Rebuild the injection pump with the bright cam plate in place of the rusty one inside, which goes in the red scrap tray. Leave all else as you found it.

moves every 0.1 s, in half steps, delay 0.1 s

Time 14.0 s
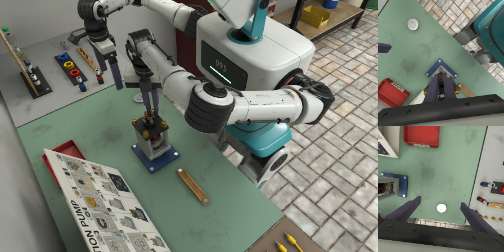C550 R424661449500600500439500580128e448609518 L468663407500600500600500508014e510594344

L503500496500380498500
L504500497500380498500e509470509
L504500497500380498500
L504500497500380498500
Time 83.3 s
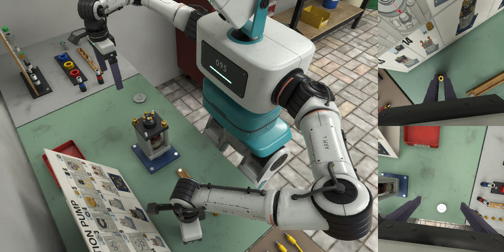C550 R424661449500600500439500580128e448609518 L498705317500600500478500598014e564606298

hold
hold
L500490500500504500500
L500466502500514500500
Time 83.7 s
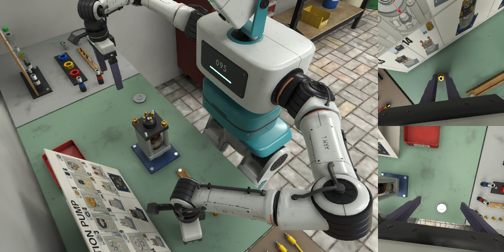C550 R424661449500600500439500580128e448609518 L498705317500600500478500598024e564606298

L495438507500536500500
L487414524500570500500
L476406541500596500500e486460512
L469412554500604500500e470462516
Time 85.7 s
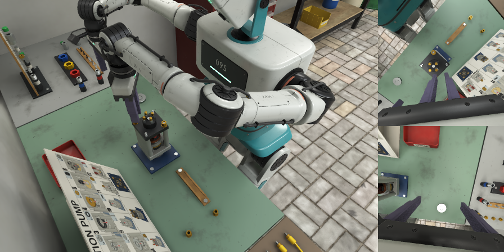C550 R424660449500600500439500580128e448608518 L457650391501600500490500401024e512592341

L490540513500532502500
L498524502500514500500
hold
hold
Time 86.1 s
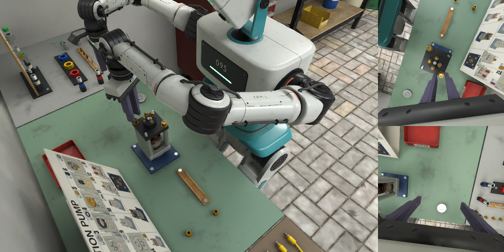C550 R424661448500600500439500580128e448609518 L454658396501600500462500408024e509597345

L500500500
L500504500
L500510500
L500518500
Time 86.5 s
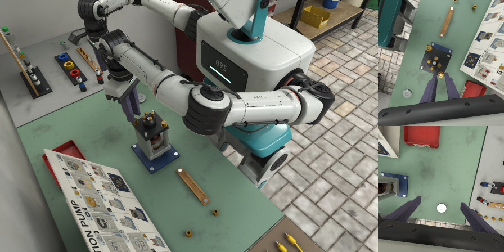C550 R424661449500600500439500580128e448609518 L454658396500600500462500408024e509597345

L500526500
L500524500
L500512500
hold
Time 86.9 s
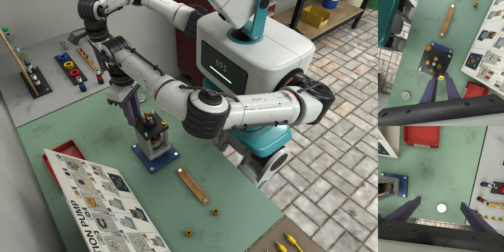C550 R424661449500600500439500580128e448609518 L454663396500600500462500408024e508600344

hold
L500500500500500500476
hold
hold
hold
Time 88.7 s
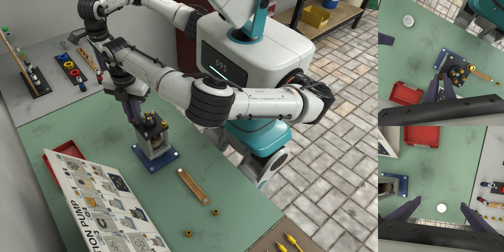C550 R424660449500600500439500580128e448609518 L454663396500600500598500481014e510592346

L502500498500380500500e507474511
L502500498500380498500
L502500498500380498500e506476515
L502500498500380498500
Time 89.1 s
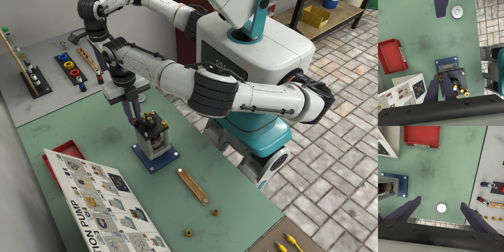C550 R424661449500600500439500580128e448609518 L454663396500600500576500566014e512587348

L502500498500382498500e508474517
L502500498500382498500
L502500498500380498500e507474521
L502500498500380498500
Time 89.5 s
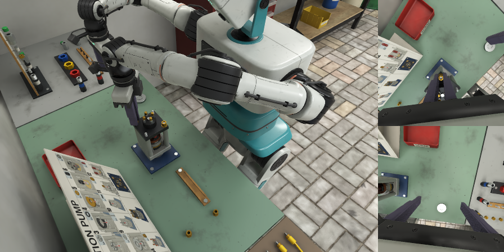C550 R424661449500600500439500580128e448609518 L454663396500600500496500600014e513582351

L502500498500380500500e502488512
L502500498500380498500e500498502
L502500498500380498500e500500502
L502500498500380500500e498502500
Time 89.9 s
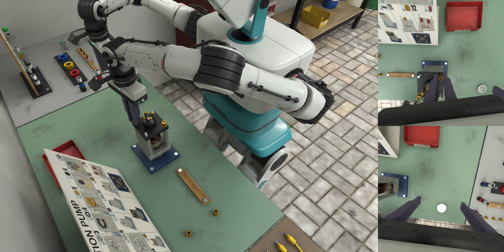C550 R424661449500600500439500580128e448608518 L454663396500600500419500559014e515579354

L502500498500380500500
L502500498500400500500e500498502
L502500500500446500500
L502500500500484500500
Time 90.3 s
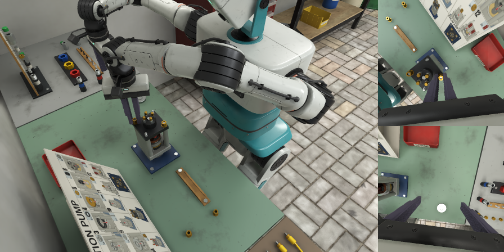C550 R424661449500600500439500580128e448609518 L454663396500600500402500479014e515578354

hold
hold
L502500498500500500510
L502500498500500500509
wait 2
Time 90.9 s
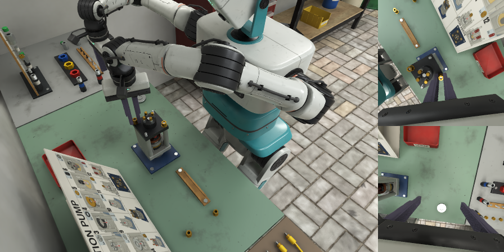C550 R424661449500600500439500580128e448609518 L454663396500600500404500471014e515578354

hold
L500500502
L500500502500520500500
L500500502500564500500
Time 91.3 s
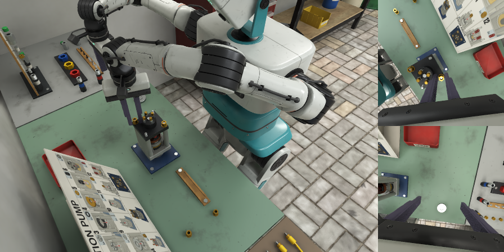C550 R424661448500600500439500580128e448609518 L454663395500600500404500471023e515578354

L500500500500600500500
L500500498500614500500e490524483
L500500498498616500500
L500500502498616500500
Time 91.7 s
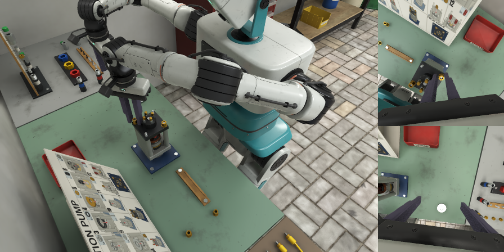C550 R424661448500600500439500580128e448609518 L454663395500600500406500534023e513583350

L500502500500616500500e491524489
L500500500500616500500
L500500500500616500500e493520491
L500500500500616500500
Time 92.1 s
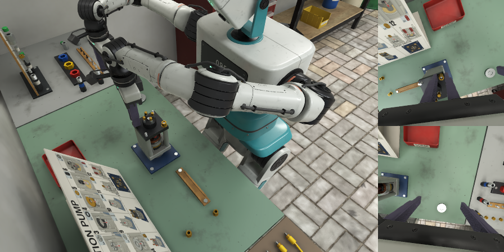C550 R424661449500600500439500580128e448609518 L454663396499600500466500594023e512588347

L500500500500616500500
L500500500498616500500e495518495
L500500500498616500500
L500500500500616500500e494516497
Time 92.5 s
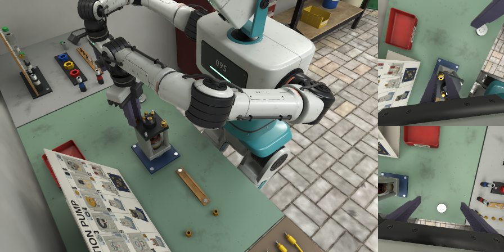C550 R424661448500600500439500580128e448609518 L454663395500600500550500587023e510593345

L500502500500616500500
L498500500500616500500e496514497
L500500500500616500500
L500500500500616500500
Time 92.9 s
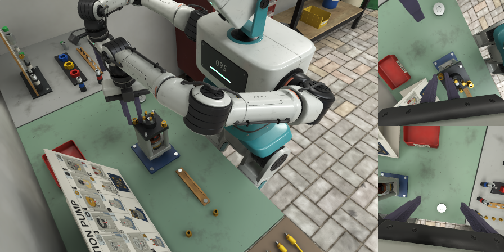C550 R424661449500600500439500580128e448608518 L454663395500600500598500517023e509597344

L500500500500616500500e498512498
L500500500500616500500
L500500500500616502500
L500500500500616500500e498512498
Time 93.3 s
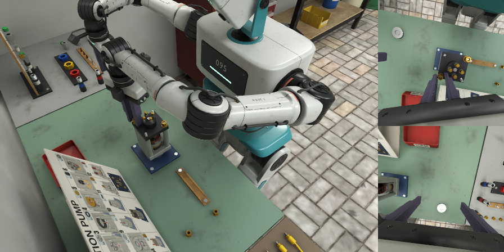C550 R424661449500600500439500580128e448609518 L454663395500600500577500436023e508600344

L500500500500616500500
L500500502500616500500e498508500
L500500500500598500500
L500500500500554500500
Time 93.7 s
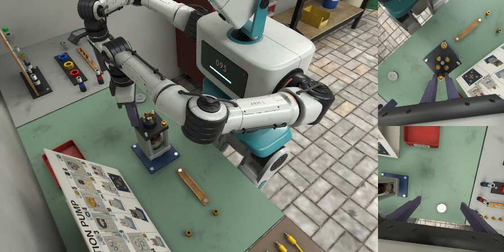C550 R424660449500600500439500580128e448608518 L454663396500600500500500400023e508603344

hold
hold
L500500500500500500477
hold
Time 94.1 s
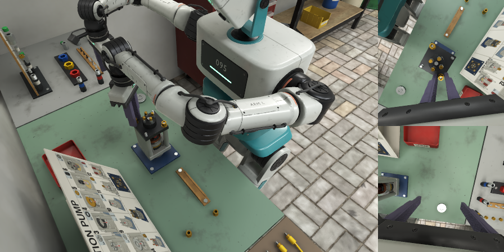C550 R424661449500600500439500580128e448608518 L454663396500600500476500403023e508603344

hold
hold
L500500498500496500500
L500500498500460500500
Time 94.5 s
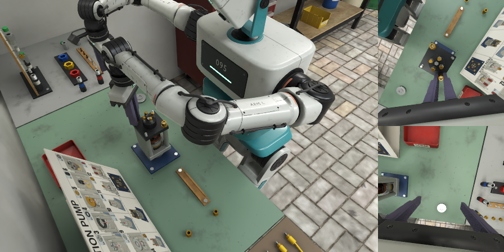C550 R424661449500600500439500580128e448608518 L454663396500600500476500403014e508603344

L500500500500414500500e502488502
L500500498500390500500
L500500498500384500500
L500500498500384500500e504484501
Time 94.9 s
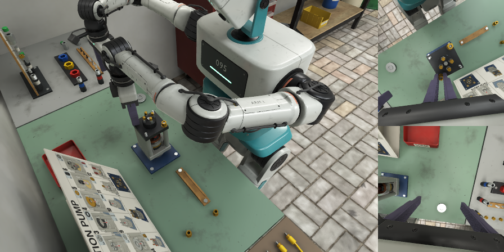C550 R424661449500600500440500580128e448609518 L454663396500600500539500408014e508602344

L500500498500384500500
L500500498500384500500
L500500498500384500500e504484503
L500500498500384500500
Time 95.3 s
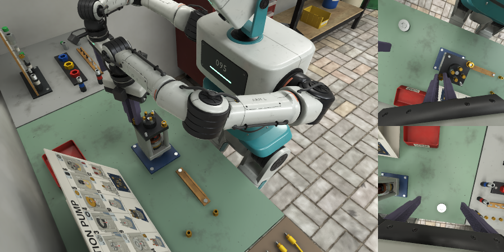C550 R424661449500600500439500580128e448609518 L454663396500600500595500470014e509599344

L501500496500382500500
L501500496500384500500e503482504
L503500496500384500500
L503500496500384500500e505478505
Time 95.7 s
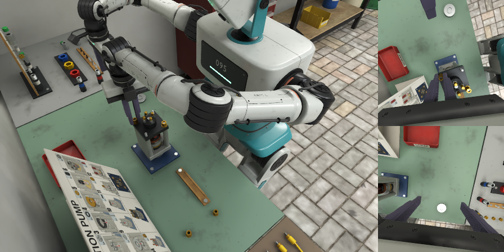C550 R424661449500600500439500580128e448609518 L454663396500600500584500554014e510596345

L502500498500384498500
L502500498500384498500e505480509
L502500498500384498500
L502500498500384498500e507478509
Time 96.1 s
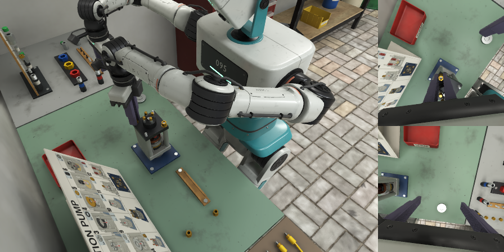C550 R424661449500600500439500580128e448609518 L454663396499600500513500599014e511591346

L502500498500384498500
L502500498500384498500
L502500498500384498500e506476513
L502500500500384500500
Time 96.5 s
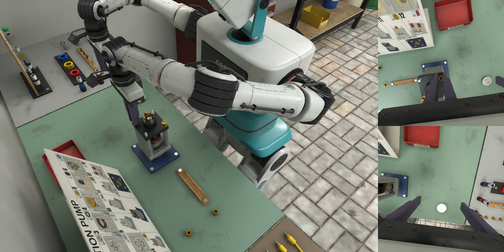C550 R424661449500600500439500580128e448609518 L454663396500600500432500574014e512587348

L502500500500382500500e508474517
L502500500500384500500
L502500500500388500500e510474519
L502500500500422500500
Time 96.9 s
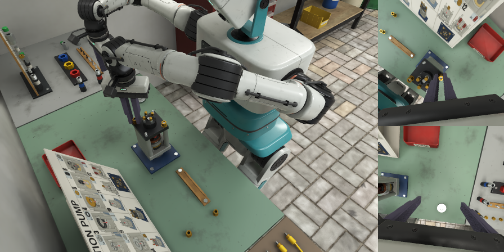C550 R424661449500600500439500580128e448609518 L454663395500600500400500495014e513582352

L502500500500468500500
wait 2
L500500500500502500510
L500500500500502500509
hold
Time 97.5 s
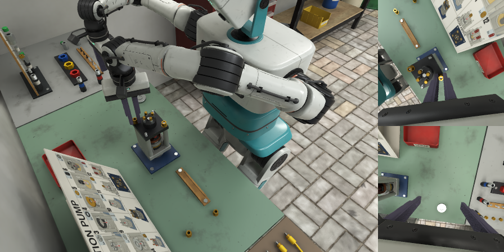C550 R424661449500600500439500580128e448609518 L454663395500600500404500471014e514579353

hold
L500500500500502500500
L500500500500538500500
L500500500500586500500e494518485
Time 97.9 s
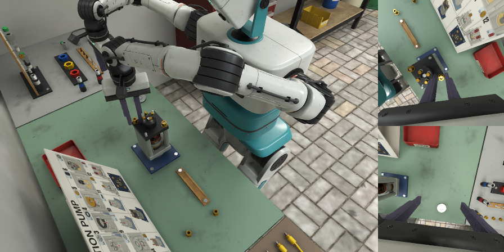C550 R424661449500600500439500580128e448609518 L454663395500600500404500472024e514579353

L500500500500610500500
L500500500500616500500e492524483
L500500500500616500500
L500500500500616500500e494522487
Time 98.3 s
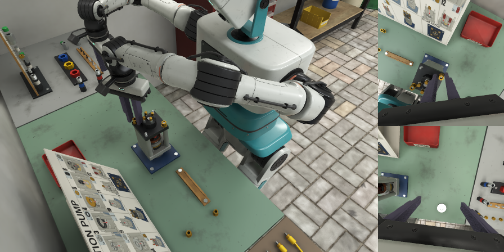C550 R424661449500600500439500580128e448609518 L454663396500600500410500544023e513584350

L500500498500616500500
L500500500500616500500
L500500500500616500500e493520493
L500500500498616500500
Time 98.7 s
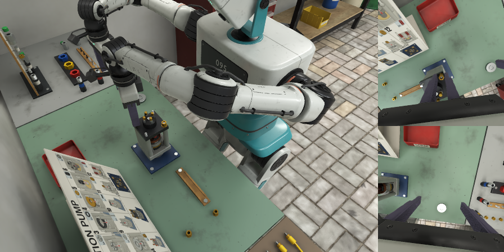C550 R424661449500600500439500580128e448609518 L454662396500600500476500597023e511590347

L500500500498616500500e494516497
L500502500500616500500
L500502500500616500500
L500500500500616500500e497516496
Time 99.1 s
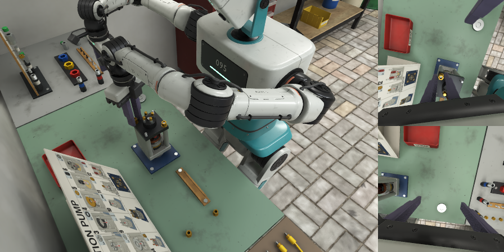C550 R424660449500600500439500580128e448608518 L454663396500600500559500581023e510594345

L500500500500616500500
L500500500500616500500e496514497
L500500500500616500500
L500500500500616500500e496512499
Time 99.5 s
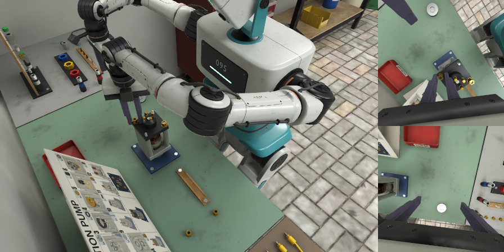C550 R424661449500600500439500580128e448609518 L454663395500600500600500507023e509597344

L500500500500616500500
L498500500500616502500
L500500500500616500500e498510498
L500500500500616500500
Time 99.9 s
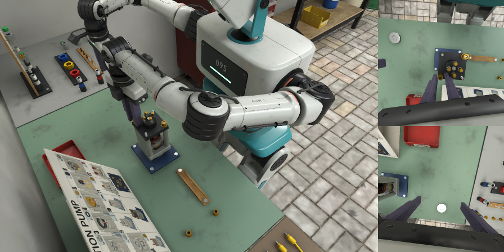C550 R424661449500600500439500580128e448609518 L454663395500600500569500428023e508601344

L500500500500616500500
L500500500500612500500e498510500
L500500500500576500500
L500500502500532500500
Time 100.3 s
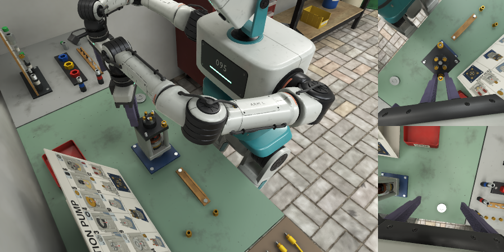C550 R424661449500600500439500580128e448609518 L454663395500600500490500400023e508603344

hold
L500500500
L500500500500498500477
hold
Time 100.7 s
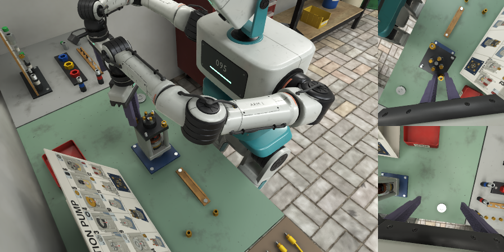C550 R424661449500600500439500580128e448609518 L454663396500600500476500403023e508603344

hold
hold
hold
hold
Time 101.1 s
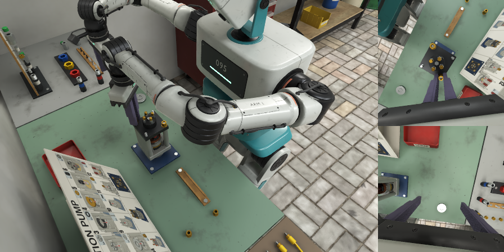C550 R424661449500600500439500580128e448609518 L454663396500600500477500403014e508603344

L500500498500498500500
L500500498500462500500
L500500498500414500500e502488500
L500500498500390500500
L500500498500384500500
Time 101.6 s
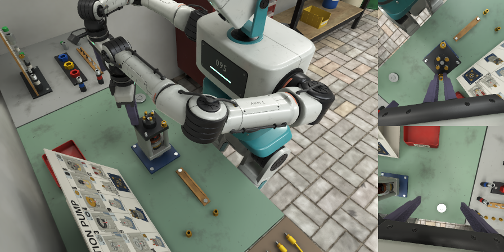C550 R424660449500600500439500580128e448609518 L454663396500600500518500402014e508602344

L500500498500384500500e504486501
L500500498500384500500
L500500498500384500500
L500500498500384500500e504482503
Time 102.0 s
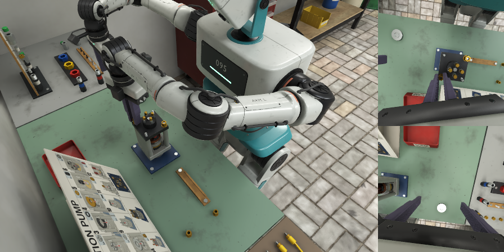C550 R424661449500600500439500580128e448609518 L454663396500600500587500450014e508600344

L500500498500384500500
L500500498500384500500
L501500496500384500500e504482503
L503500496500382500500
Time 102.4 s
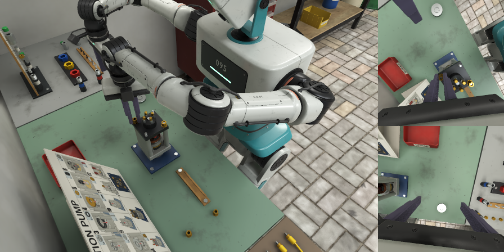C550 R424661449500600500439500580128e448609518 L454663396500600500594500534014e509597344

L502500498500382500500
L502500498500384498500e505480509
L502500498500384498500
L502500498500384500500
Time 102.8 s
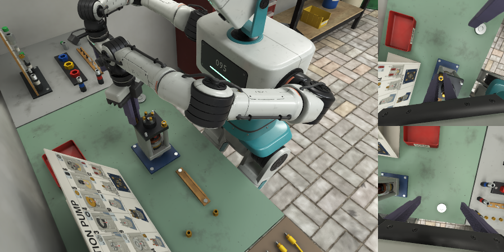C550 R424661449500600500439500580128e448609518 L454662396500600500534500594014e510593346

L502500498500384498500e507476509
L502500498500384498500
L502500498500384500500
L502500498500384500500e508474513
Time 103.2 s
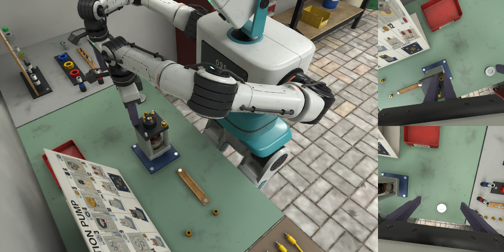C550 R424660449500600500439500580128e448608518 L454662396500600500449500586014e511588347

L502500500500384498500
L502500500500384500500
L502500500500384500500e508474517
L502500500500388500500
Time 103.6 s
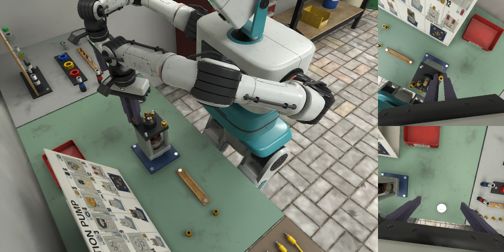C550 R424661449500600500439500580128e448609518 L454662395500600500401500517014e513583350

L502500500500424500500
L502500500500468500500
hold
hold
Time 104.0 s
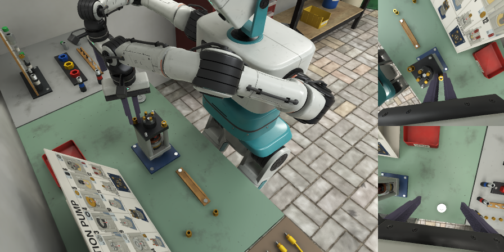C550 R424661448500600500439500580128e448608518 L454662395500600500404500471014e514580353

L500500500500502500510
L500500500500502500509
hold
hold
L500500500500502500500
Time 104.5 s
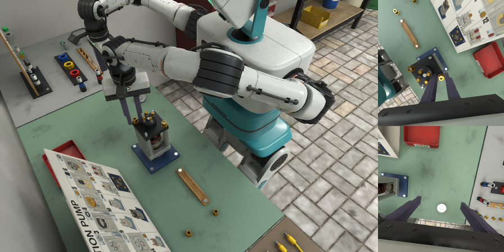C550 R424661449500600500439500580128e448608518 L454662396500600500404500472024e514580353

L500500500500538500500e499506496
L500500500500586500500
L500500500500610500500e492522483
L500500498500616500500
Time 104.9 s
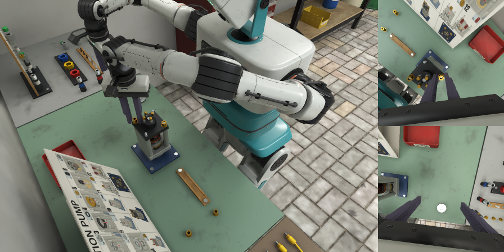C550 R424661449500600500440500580128e448609518 L454662396500600500401500513023e514582351

L500500500500616498500e492524487
L500500500500616498500
L500500500500616500500
L500500500500616502500e493520491
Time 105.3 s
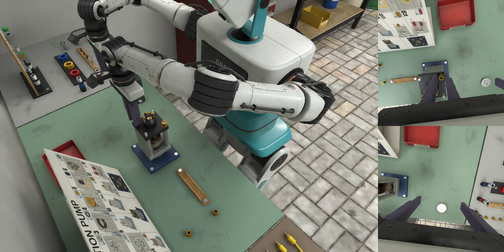C550 R424661449500600500439500580128e448608518 L454662396500600500446500584023e512587348

L500500500500616500500
L500500500500616500500e495518495
L500500500500616500500
L500500500500616500500
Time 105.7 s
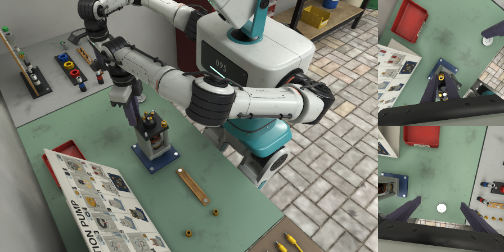C550 R424661449500600500439500580128e448609518 L454662395500600500530500595023e511592346

L500500500500616500500e495516495
L500502500500616502500
L500500500500616502500
L500500500498616500500e496514501
